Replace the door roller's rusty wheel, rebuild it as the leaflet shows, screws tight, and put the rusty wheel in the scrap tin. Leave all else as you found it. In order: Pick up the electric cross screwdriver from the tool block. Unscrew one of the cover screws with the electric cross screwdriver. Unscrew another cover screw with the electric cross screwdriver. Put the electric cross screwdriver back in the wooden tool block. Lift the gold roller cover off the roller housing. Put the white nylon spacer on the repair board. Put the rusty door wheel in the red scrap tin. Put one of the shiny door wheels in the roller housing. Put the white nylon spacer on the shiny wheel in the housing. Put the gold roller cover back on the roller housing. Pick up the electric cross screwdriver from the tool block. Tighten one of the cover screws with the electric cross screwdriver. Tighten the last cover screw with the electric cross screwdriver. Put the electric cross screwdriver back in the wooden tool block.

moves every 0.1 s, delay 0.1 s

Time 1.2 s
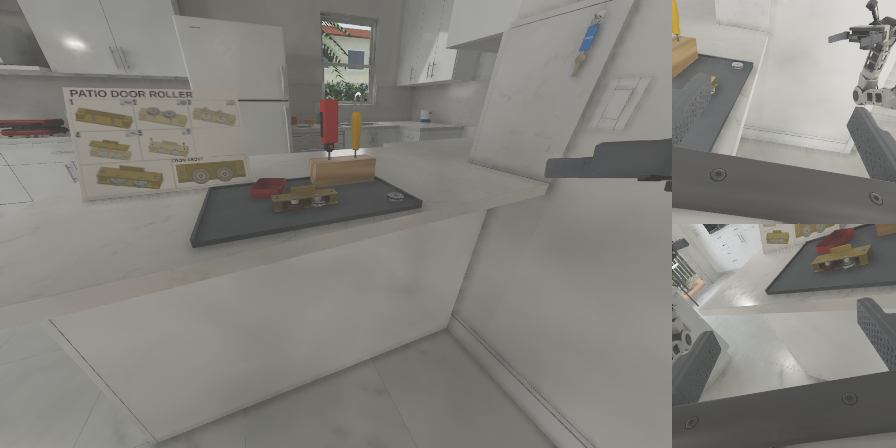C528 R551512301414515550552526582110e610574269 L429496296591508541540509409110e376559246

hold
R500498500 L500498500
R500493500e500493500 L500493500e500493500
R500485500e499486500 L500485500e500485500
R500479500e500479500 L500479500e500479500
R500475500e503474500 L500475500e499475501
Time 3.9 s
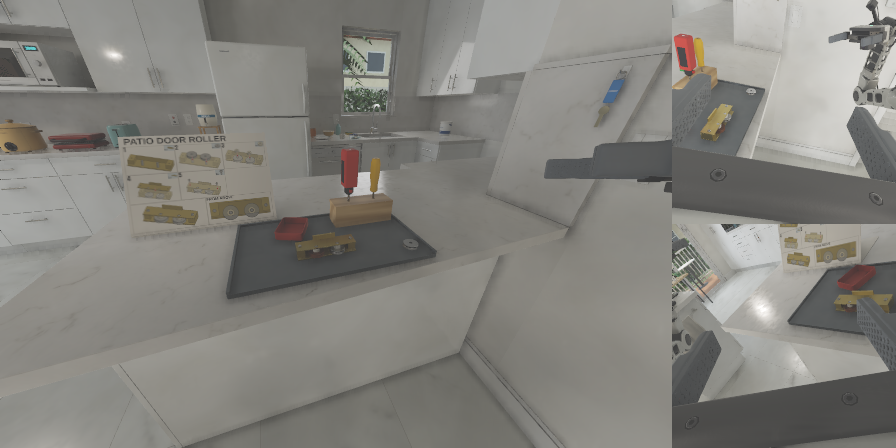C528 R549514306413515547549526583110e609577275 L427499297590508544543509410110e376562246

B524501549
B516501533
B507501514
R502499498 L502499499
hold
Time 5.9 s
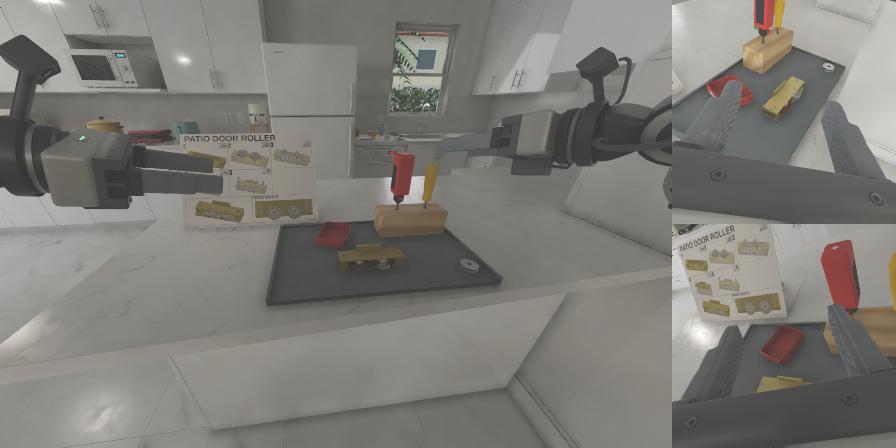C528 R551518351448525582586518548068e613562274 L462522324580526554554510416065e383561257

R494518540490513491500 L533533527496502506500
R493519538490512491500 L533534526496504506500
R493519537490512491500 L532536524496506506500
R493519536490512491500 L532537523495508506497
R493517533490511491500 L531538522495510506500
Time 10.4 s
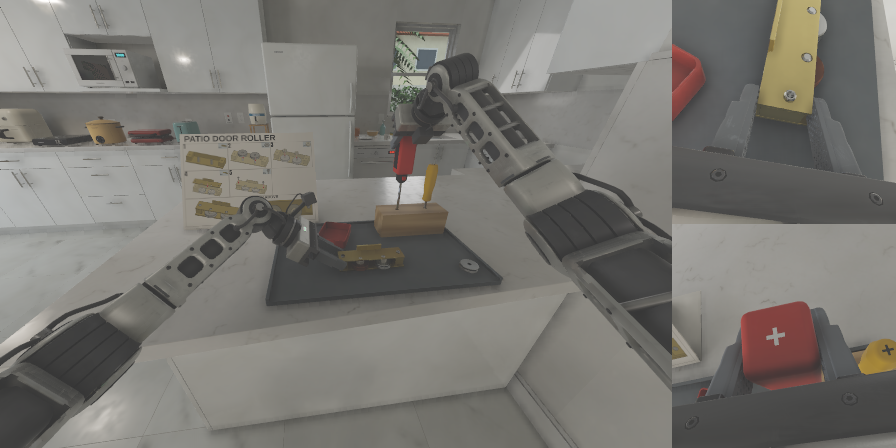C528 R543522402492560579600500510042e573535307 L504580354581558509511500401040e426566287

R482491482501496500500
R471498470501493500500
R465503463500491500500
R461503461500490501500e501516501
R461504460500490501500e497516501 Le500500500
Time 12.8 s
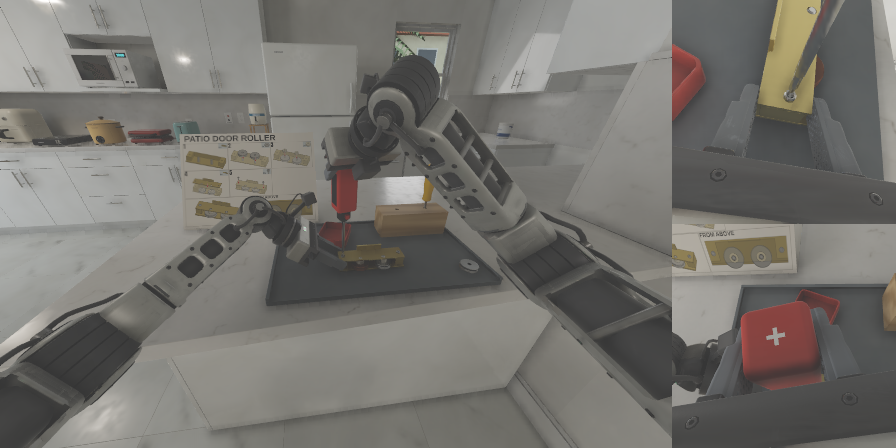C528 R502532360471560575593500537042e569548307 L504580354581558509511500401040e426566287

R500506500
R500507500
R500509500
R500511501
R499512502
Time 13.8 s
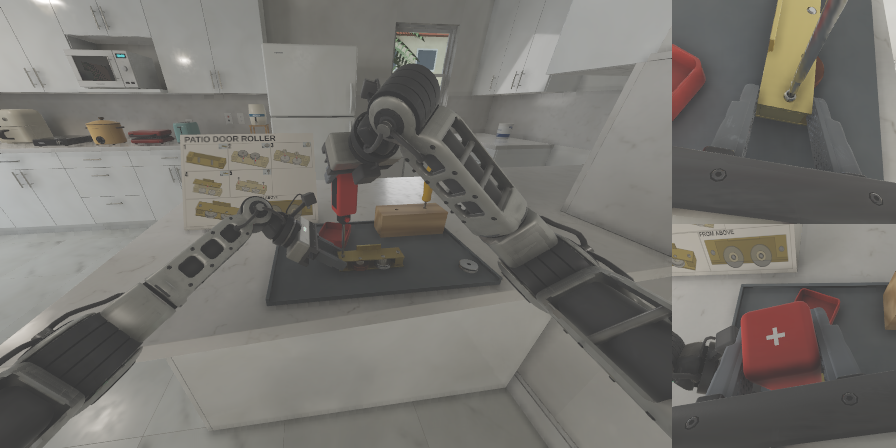C528 R501530364471559576593500536042e568546312 L503577359581558509510500401040e424563293

hold
hold
hold
hold
hold
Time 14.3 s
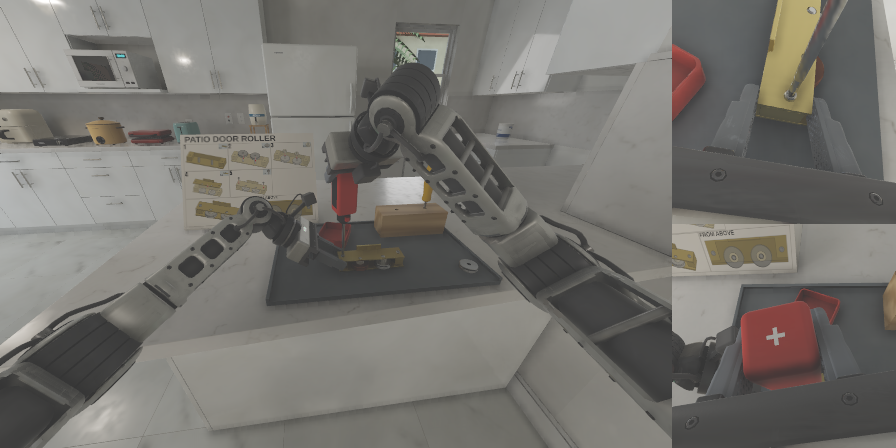C528 R501529364471559576593500535042e568546312 L503577359581558509510500401040e424563293

R499513503
hold
hold
hold
hold
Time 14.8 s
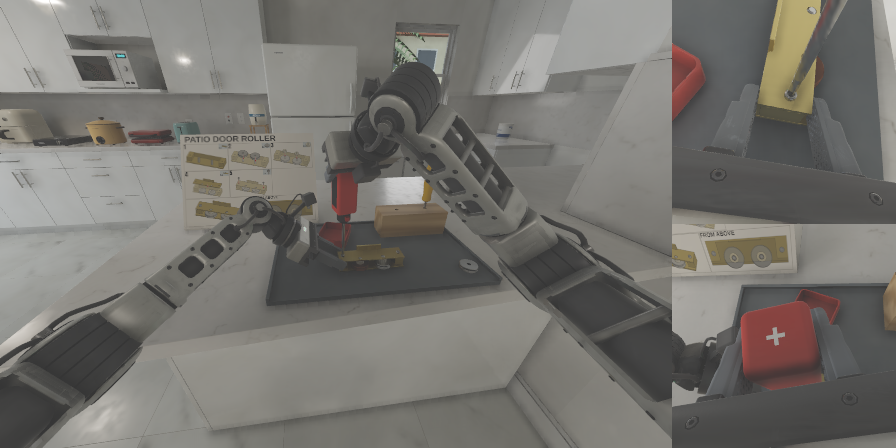C528 R501529364471559576593500536042e568546312 L503577359581558509510500401040e424563293

hold
R499513503
hold
hold
hold
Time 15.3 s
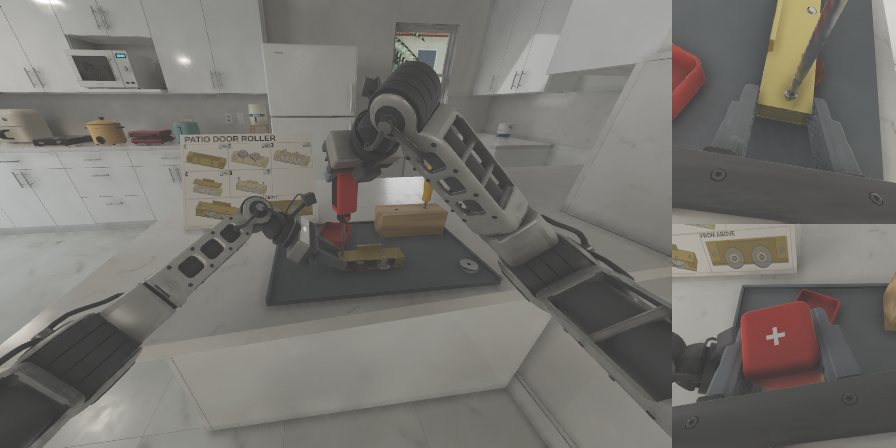C528 R501529364471559576593500536042e568546312 L503577359581558509510500401040e424563293

hold
hold
hold
R499513502
hold
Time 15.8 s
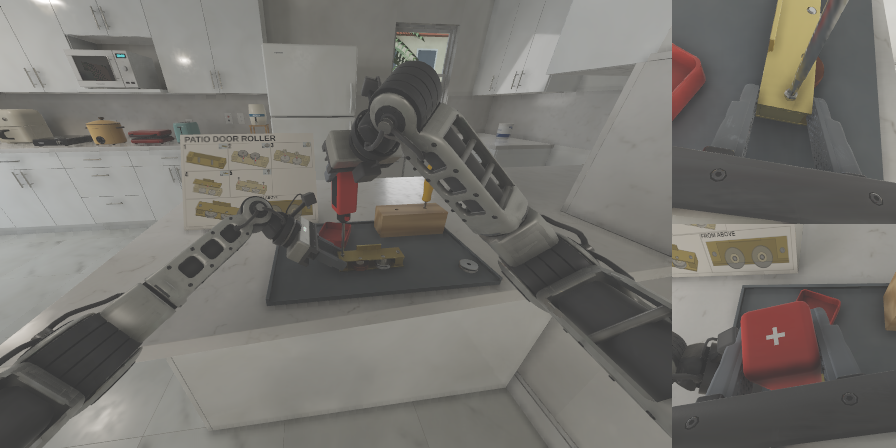C528 R501529364471559576593500536042e568546312 L503577359581558509511500401040e424563293

hold
hold
hold
hold
hold
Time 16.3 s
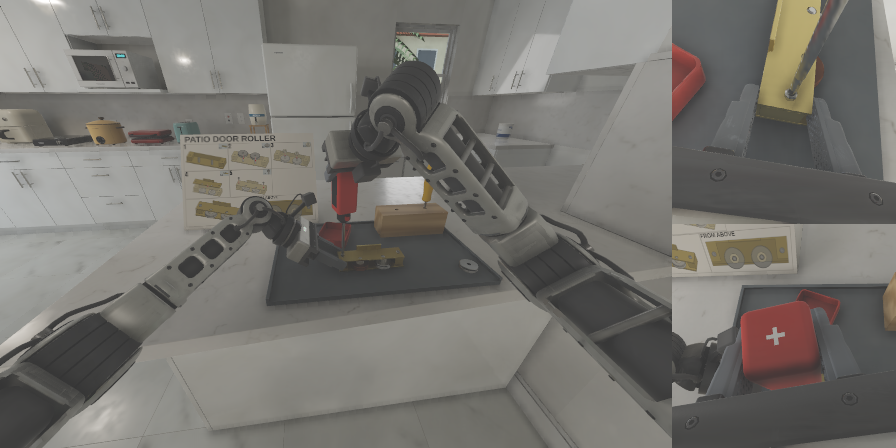C528 R501529364471558576593500536042e568546312 L503577359581558509511500401040e424563293

hold
hold
hold
hold
hold
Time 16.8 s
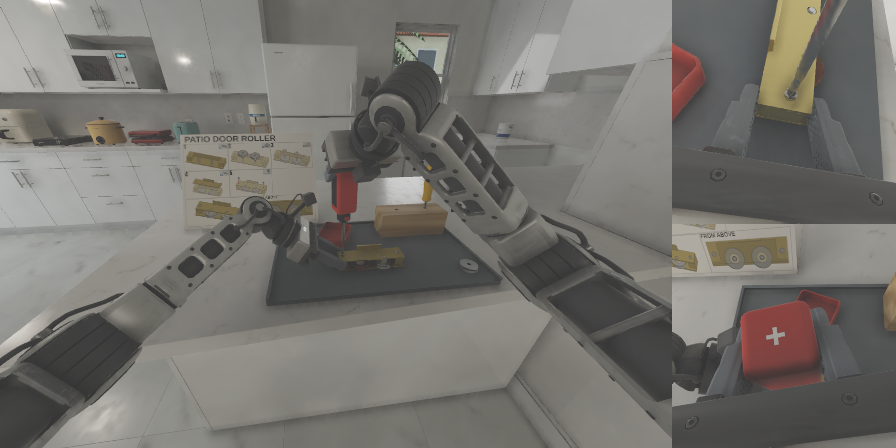C528 R502532359470558576593500537042e570549308 L504581354581558510512500401040e426566288

hold
hold
hold
R500506502
R500500502
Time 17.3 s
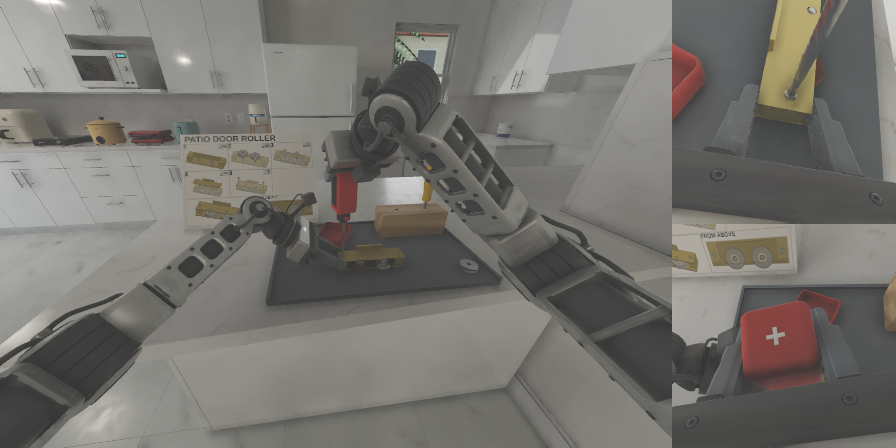C528 R501529364471559576593500536042e568546312 L503577359581558509511500401040e424563293

R500493501e501492501
R501488500e504485501
R507487500e507486500
R514491501e511495498
R526494503e519500495
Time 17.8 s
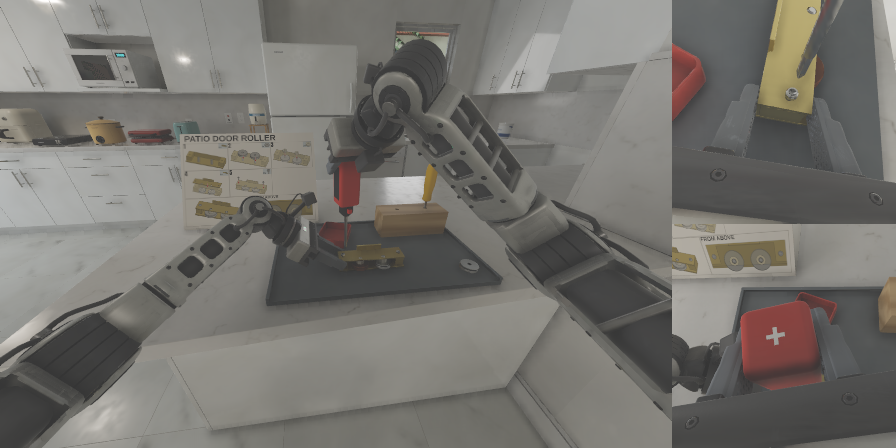C528 R505528360471560575593500537042e572544307 L504580354581558509511500401040e426566287

R536496504
R542500505
R545502505
R544502504
R539503504
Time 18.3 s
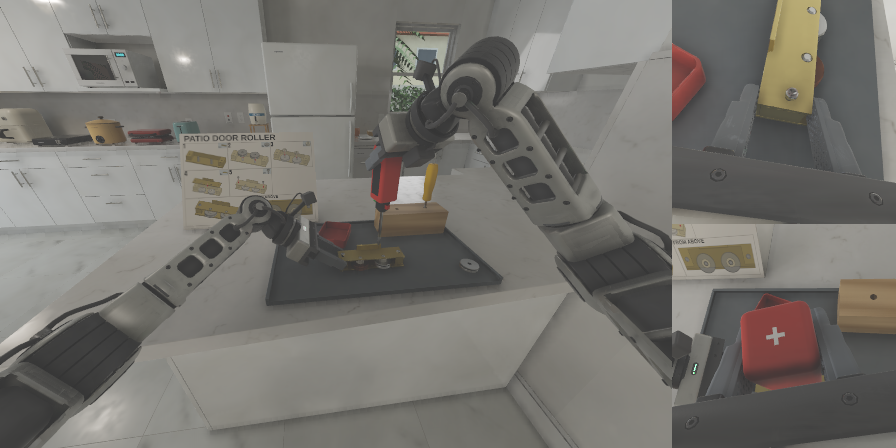C528 R524528362470560575593500537042e585546302 L504580354581558509511500401040e426566287

R527506503
R514509501500501500500
R505506500
hold
R500500500
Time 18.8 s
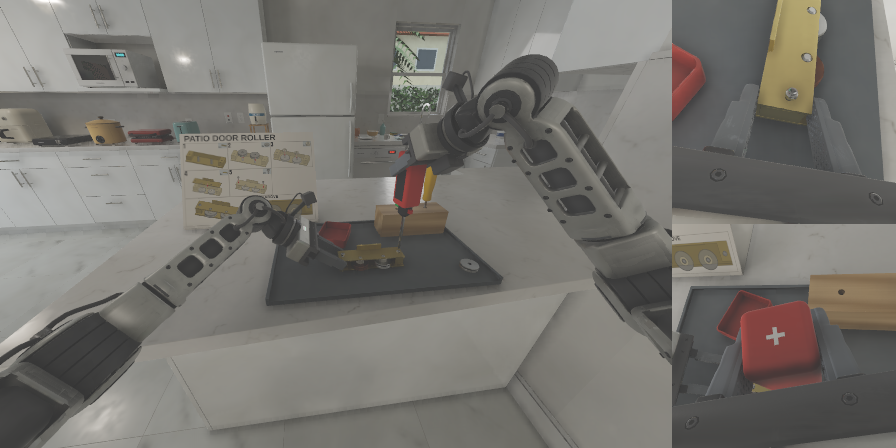C528 R535531363471560575593500536042e594549297 L504580354581558509511500401040e426566287

hold
hold
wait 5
R500501500
R500502500
R500504500
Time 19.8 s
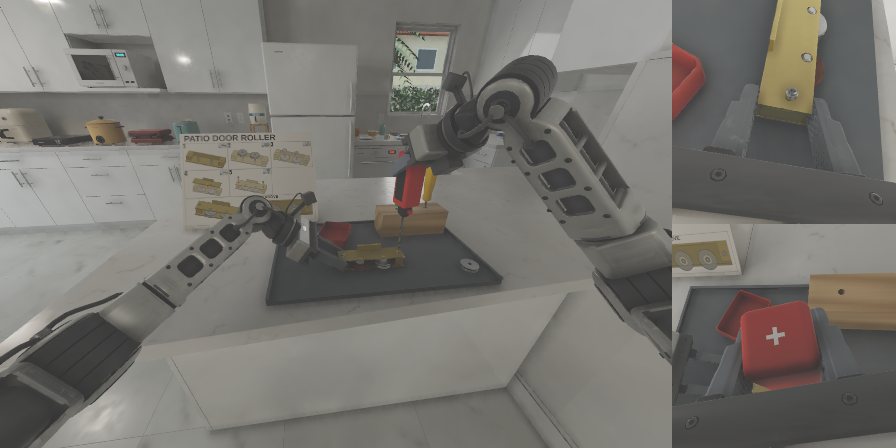C528 R534532363471560575593500536042e594550297 L504580354581558509511500401040e426566287

R500505499
R500506500
R500506500
R500509500
R499512501
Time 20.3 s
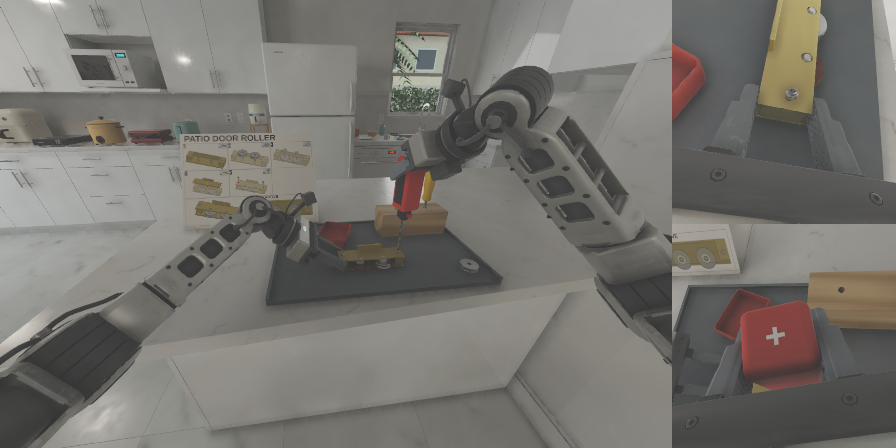C528 R534533363471559575593500536042e595551296 L504580354581558509511500401040e426566287

hold
hold
hold
hold
hold
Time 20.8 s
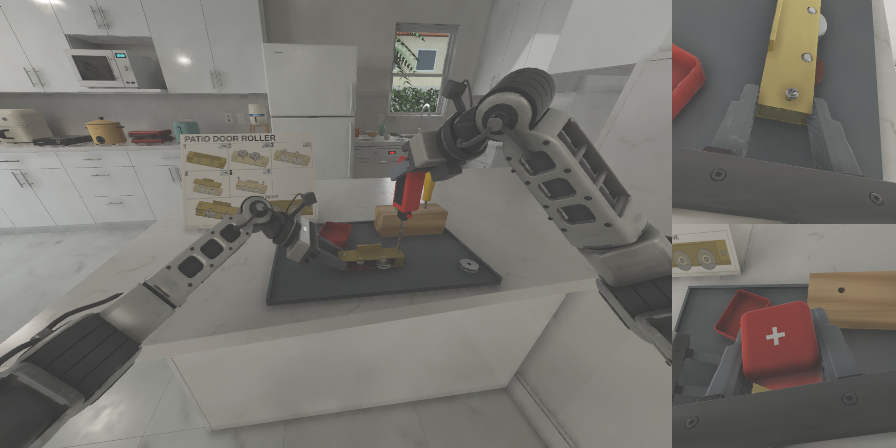C528 R534530368472558576594500535042e594548300 L503577359581558509511500401040e424563293

hold
hold
hold
hold
hold
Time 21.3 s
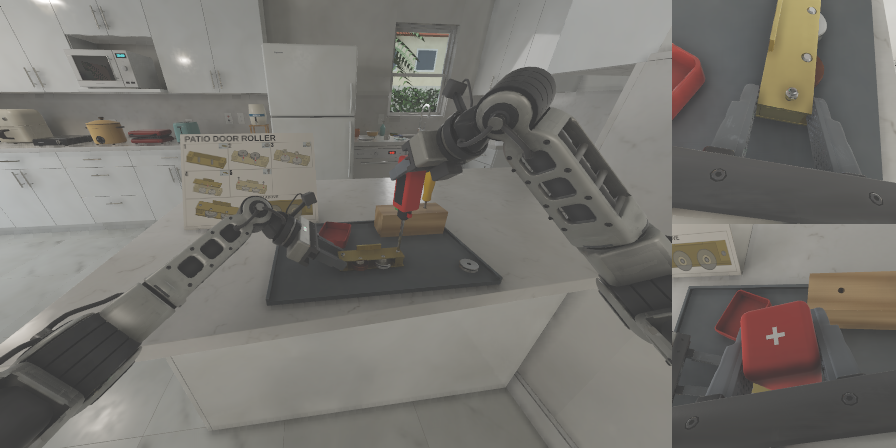C528 R534529368472558576594500535042e594548300 L503577359581558509511500401040e424563293

hold
hold
hold
R499514503
hold
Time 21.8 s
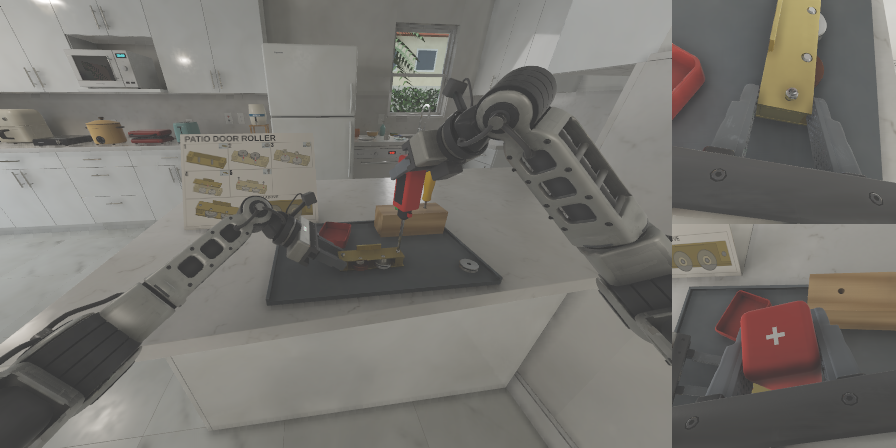C528 R534529368472558576594500535042e594547300 L503577359581558509511500401040e424563293

hold
R499512502
hold
hold
hold
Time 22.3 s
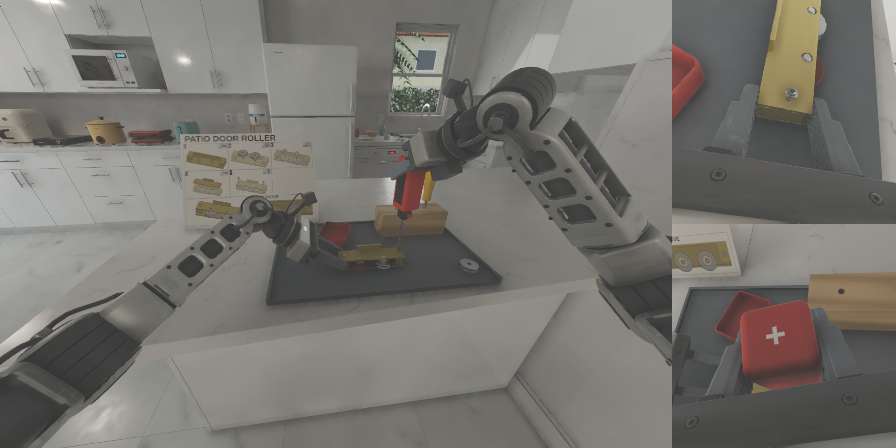C528 R534529368472558576594500535042e594548300 L503577359581558509510500401040e424562293

hold
hold
hold
hold
R499513502
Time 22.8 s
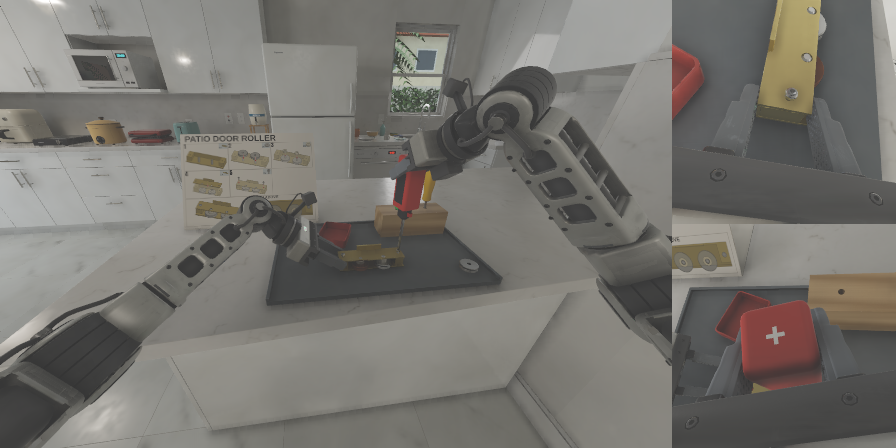C528 R534529368472558577594500535042e594548300 L503577359581558509510500401040e424562293

hold
R499513502498499499500
hold
R500513503
R500513503
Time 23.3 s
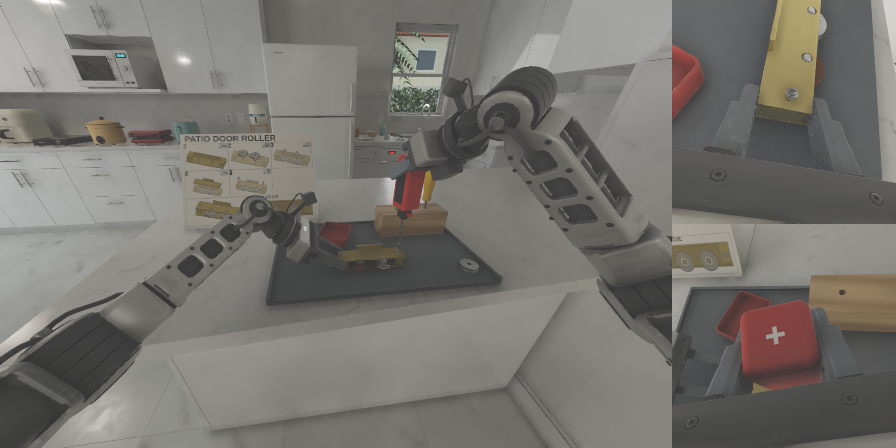C528 R533529368471558576593500536042e594548300 L503577359581558509510500401040e424562293

hold
hold
hold
hold
hold
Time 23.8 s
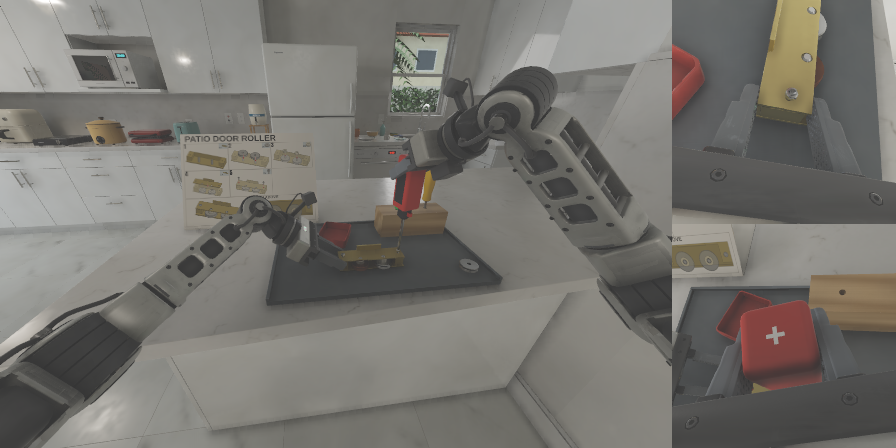C528 R533529368471558576593500536042e594548300 L503577359581558509510500401040e424562293

hold
hold
hold
hold
R500507502
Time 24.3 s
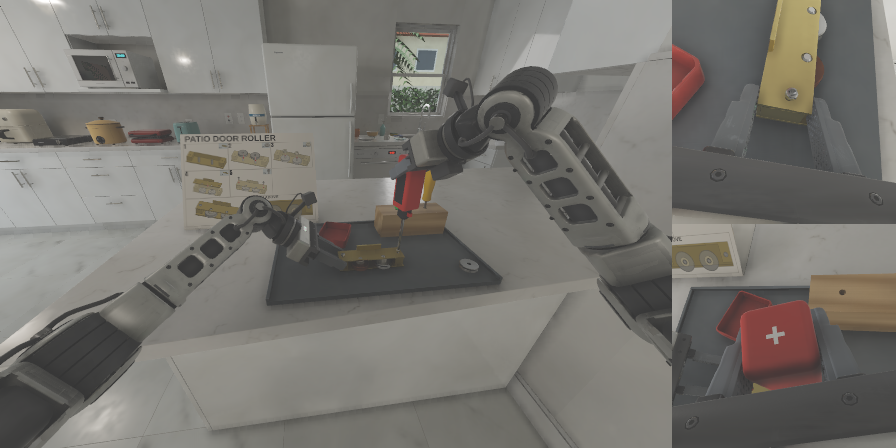C528 R533529368471558576593500536042e594548300 L503577359581558509510500401040e424562293

R500500502
R500494501
R500486500
R500480501
R500479506 L500500500500500500512
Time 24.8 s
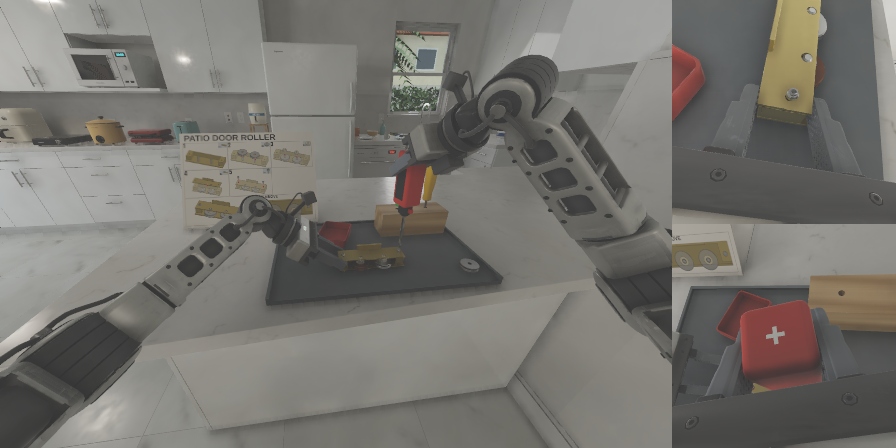C528 R534529363471559575593500537042e593547298 L504580354581558509511500401040e426566287

R502478522500502500500
R505479537500504500500 L500498500
R509487547501508500500 L499488500
R512496552501512500500 L499478500
R514500552501514500500 L498478500
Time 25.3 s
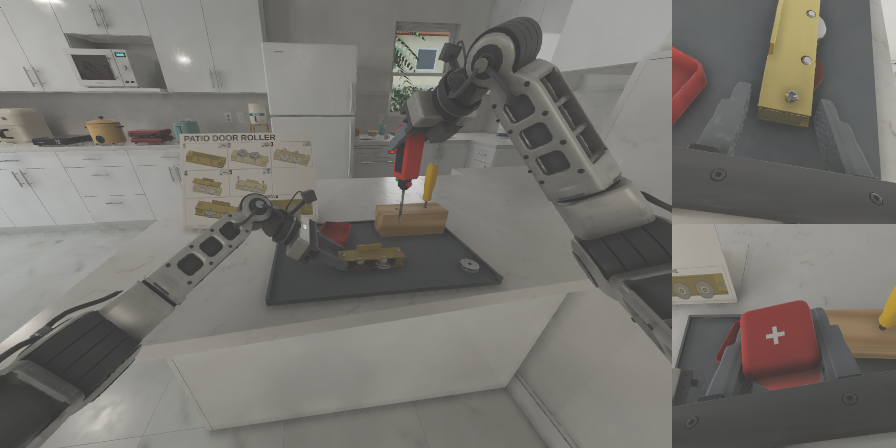C528 R537520381477560577596500529042e584538304 L504577354581558509511500401052e426563288

R514501549501513500500 L498483500500500500497
R511501538501510500500 L510488502
R508501525501507500500 L525490505500500501481
R505499512501504500500 L533495509499500503500
L531498513499500505488
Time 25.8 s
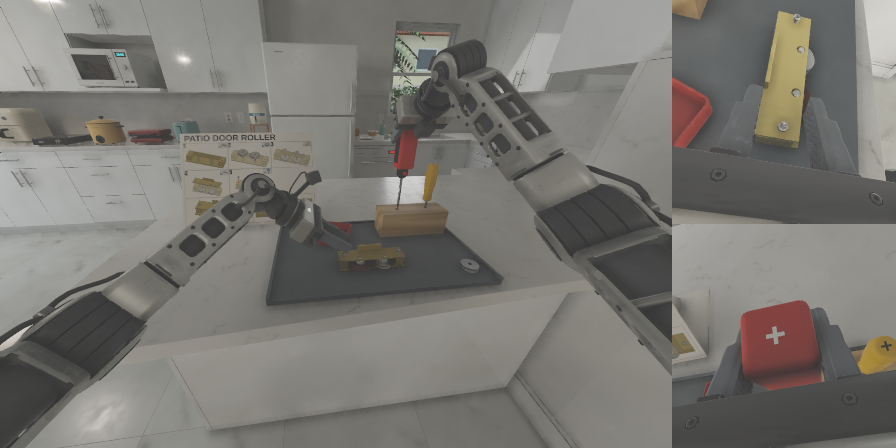C528 R543521401492559580599500510042e575532307 L510569356581559509511500401030e433557292

L523501513500500506500
L514501509500500505500
L506501505
hold
hold
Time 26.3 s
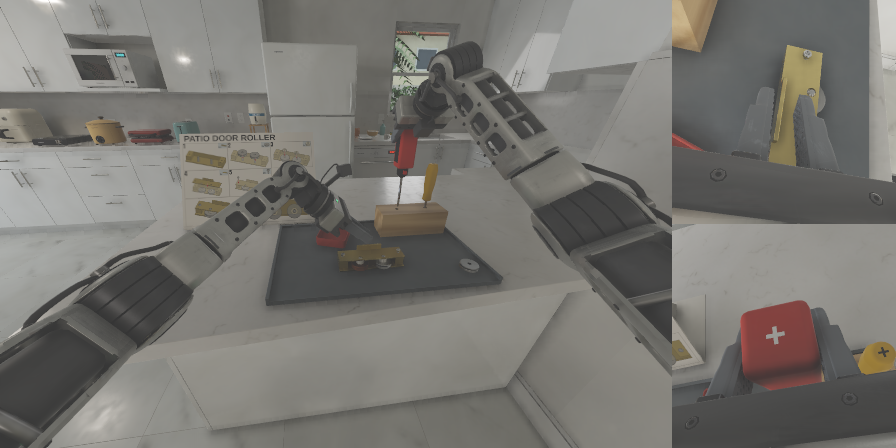C528 R543521401492559580600500510042e574532307 L519569360576565508511500401018e444550294

hold
R500501500499501501500
R500504500
R499507500
R500510500
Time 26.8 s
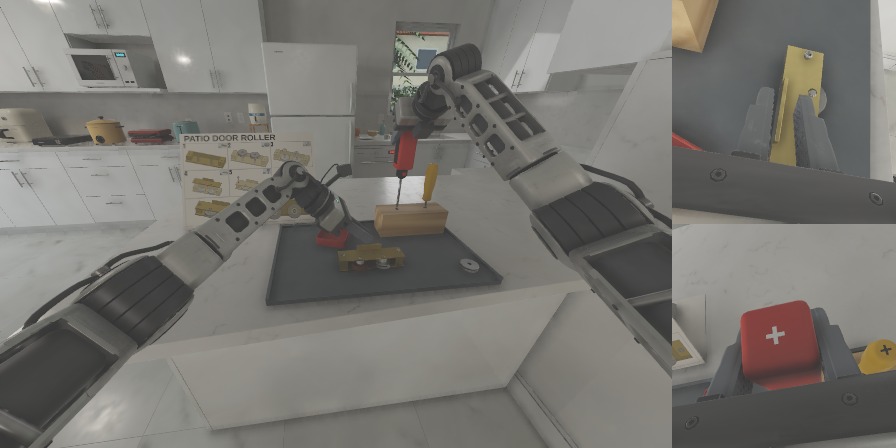C528 R543522401492560580600501509042e574533307 L519569360576564508511500401018e444550294

R500515500 L500504499
R500520499 L501508499500499500500
R499525499 L500511500
R499523499 L500510500501499500497
R499521499 L500509500
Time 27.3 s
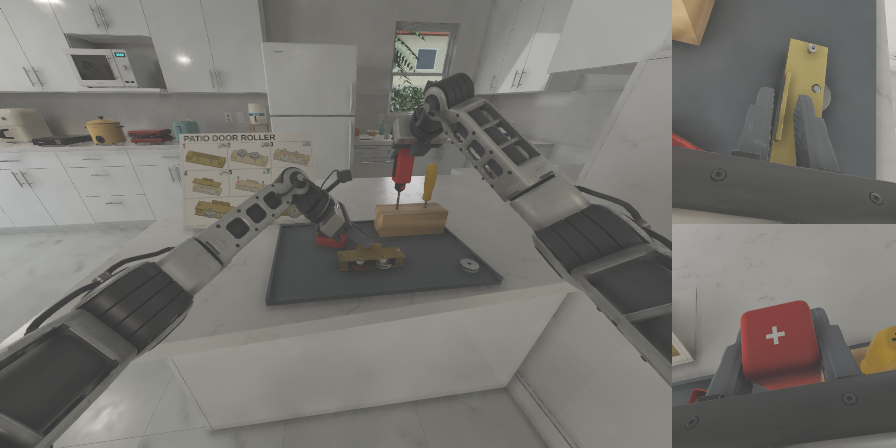C528 R543532402493559580600500509042e577539306 L519573360576564509512500401017e443552294

R499518499 L500509499500500500500
R499511499 L500506500
R499503498
hold
hold
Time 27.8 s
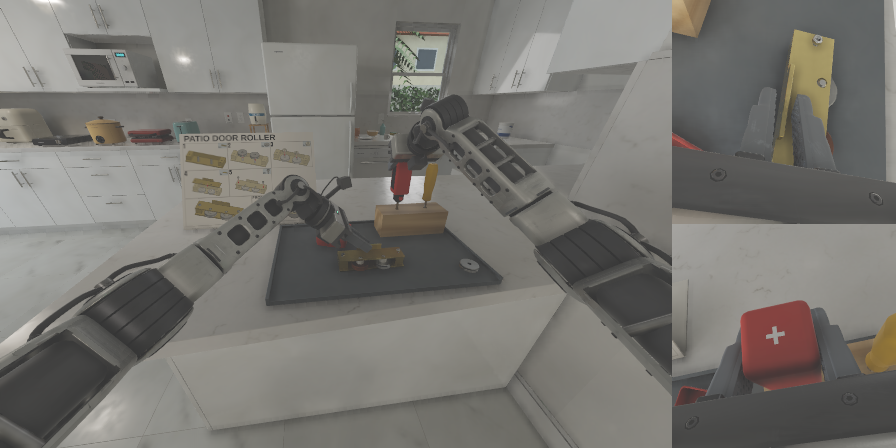C528 R543539401493559581600500509042e579544305 L519576360576564509512500401015e443554293

hold
R499500499499500501518 L500500499500500500485
hold
hold
R501501500499500500500
hold
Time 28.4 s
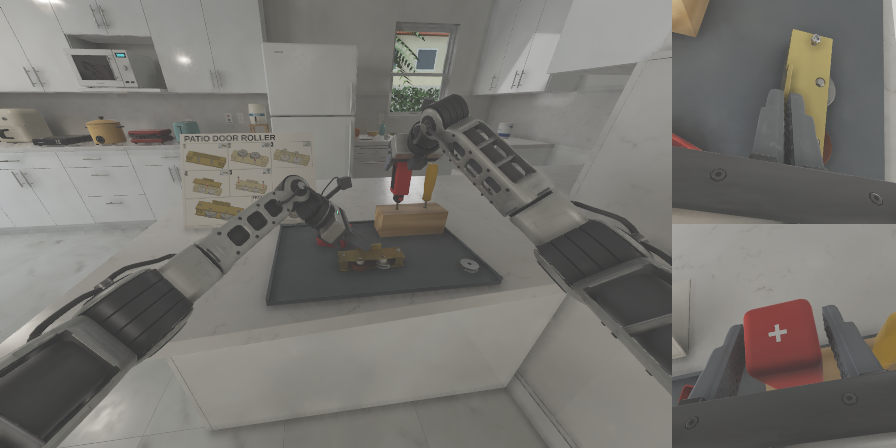C528 R543539401492559580600500509060e579544305 L519576360576564509512500401003e443554293

hold
hold
hold
R501499491 L500497500
R502498480500500500503e511508495 L500494500
R502497467500499500500e518512491 L500488500
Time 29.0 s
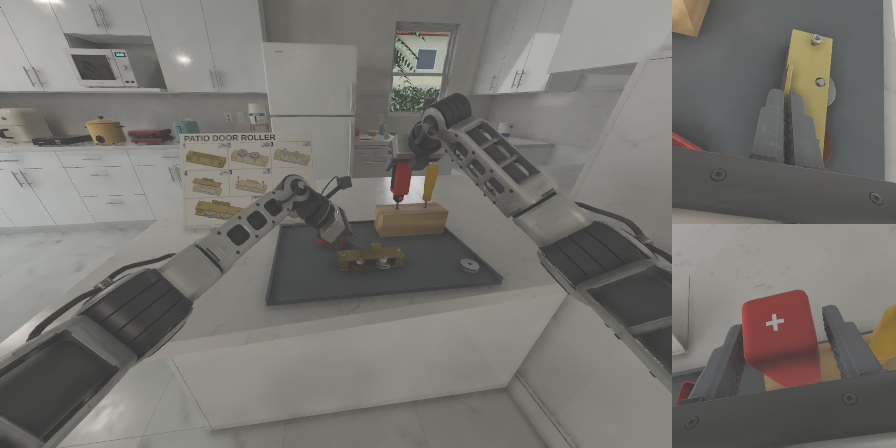C528 R543538398492560580600500509060e580544305 L519575360576565509512500401004e443554293

R500498457500498500500 L500484500
R490507454499492500500 L499482500
R479517455499486500500 L496480499
R473523457498483499500 L480480497
R470525458498481499500 L463483495e472504497
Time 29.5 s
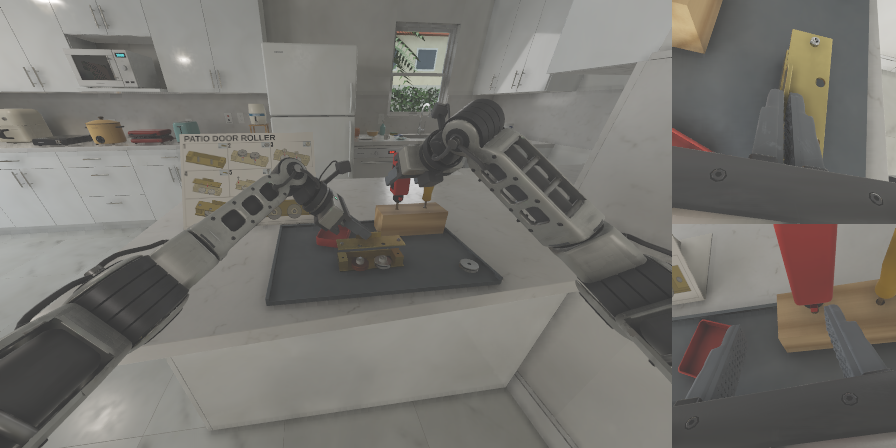C528 R538542376481560578597500523063e592552298 L518566360576565509512500401004e442550294

R469526459498481499500 L452485494
R470526460498481500496 L449488494
R470527461498482500500 L448488493
R471528465499483500482 L448488493
R474532479499487499500 L450488494
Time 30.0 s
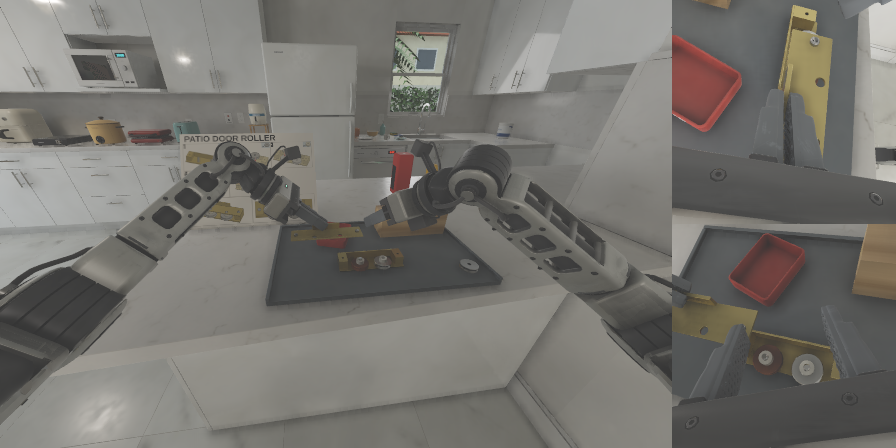C528 R522557354457562566584500554045e598561291 L491559357576564510513500401004e424552291

R478534495499492500489 L454489494
R484528505 L465492496
R490520507500499500500 L476495497
R496510505 L488497498
R499504502
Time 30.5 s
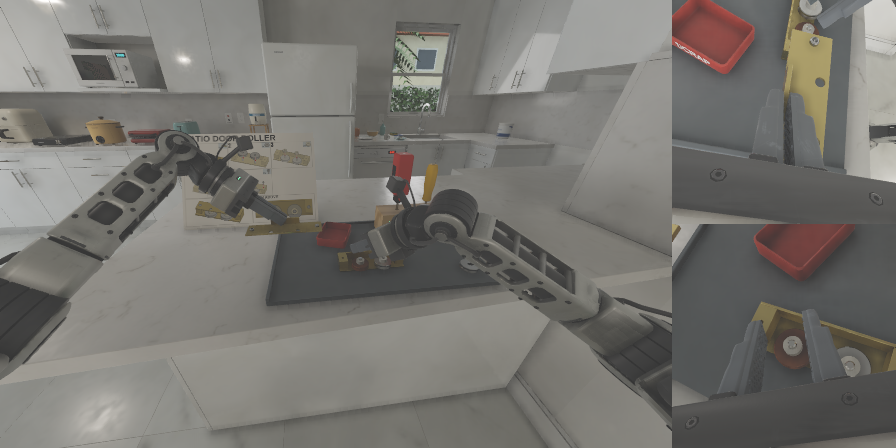C528 R513571353451563560578500563030e596569288 L471555354576564509512500401004e411550287

hold
hold
hold
R500503499
R501507499
R501511499
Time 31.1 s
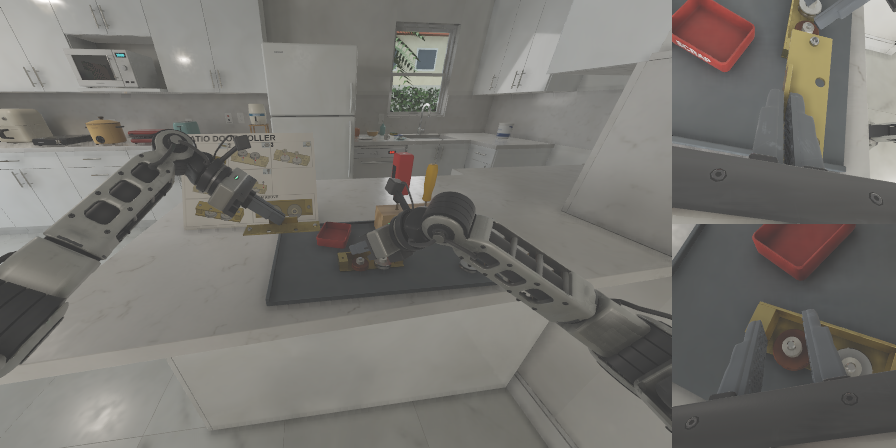C528 R513572353451563560578500563030e596570288 L471555354576564510512500401004e411550287

R500512500
R500513500
R500512500
R500507500
hold
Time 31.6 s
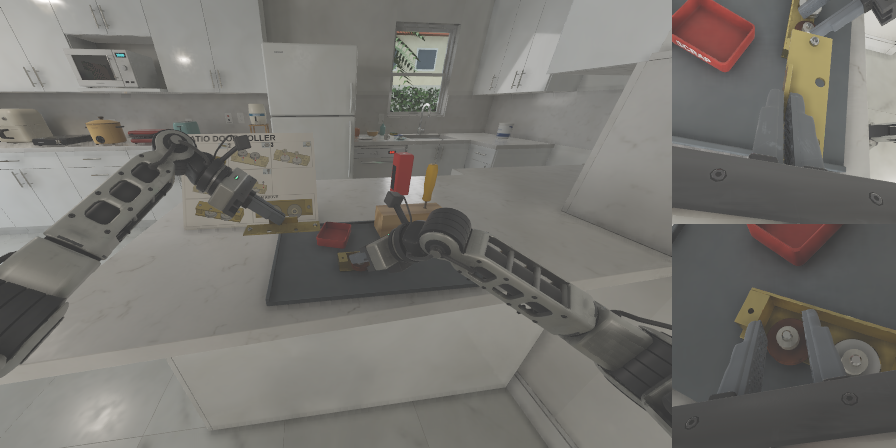C528 R513578353451563561578500563030e597572286 L471555354576564510512500401004e411550287

R500500500
R500500499500500500470
hold
hold
hold
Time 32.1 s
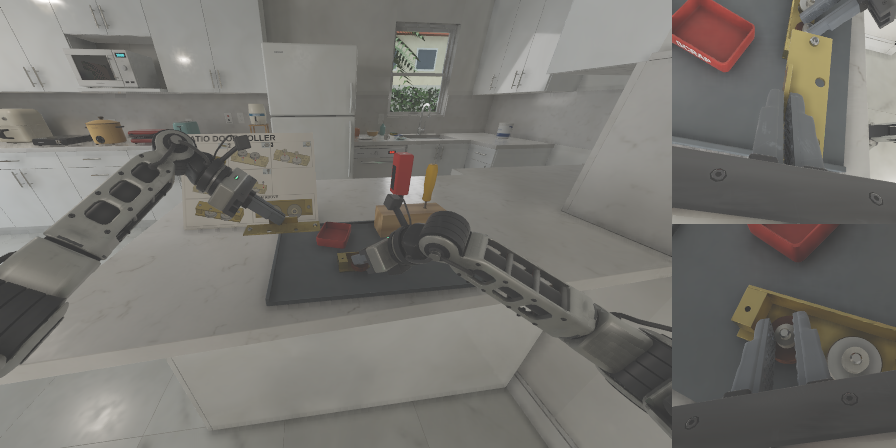C528 R513579353451563561578500563016e597572286 L471555354576564510512500401004e411550287

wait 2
R500495500
R500490500
R500488500
R499489499
R493492495
